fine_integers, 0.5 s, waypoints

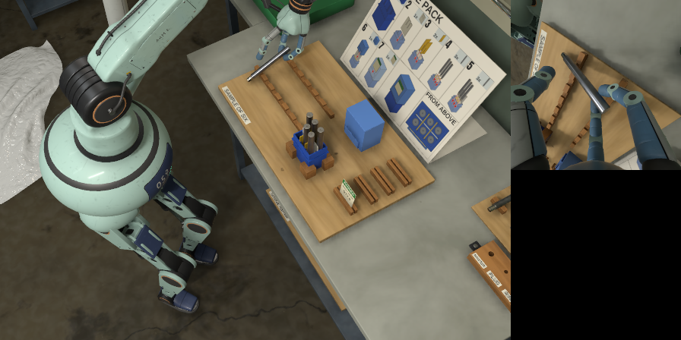R 250 443 876, -24 -27 -93, 63 69 -36, 52, tips 0 -73 146, 12 6 147, -13 7 148. Base. Camera 619 -594 2067, -22 47 -86, 94 34 -6
25047,44328,87625,-10775,-27643,5231,5151,0,-7271,14648,1181,649,14722,-1310,747,14767,0,0,0

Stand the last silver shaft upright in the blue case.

23646,42815,92226,-10984,-28140,3935,3039,0,-4144,14693,1096,601,14678,-1105,638,14709,2,-1,0
